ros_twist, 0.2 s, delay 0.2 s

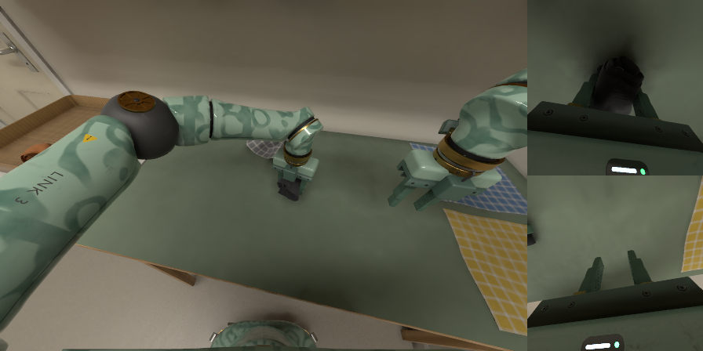R 387 -302 934, -1 0 -100, -21 -98 0, 42. L 516 -85 815, -2 -1 -100, -45 -89 2, 55. Base. Head 0 50. Camera 194 0 1253, 64 0 -77, 0 -100 0

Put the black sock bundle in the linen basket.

right_twist: {linear: {x: 0.000, y: 0.000, z: 0.000}, angular: {x: 0.00, y: 0.00, z: 0.00}}
right_gripper: {position: 0.042}
left_twist: {linear: {x: 0.000, y: 0.000, z: -0.002}, angular: {x: 0.00, y: -0.01, z: 0.00}}
left_gripper: {position: 0.046}
cmd_vel: {linear: {x: 0.000, y: 0.000}, angular: {z: 0.00}}
head: {pan: 0.00, tilt: 0.00}
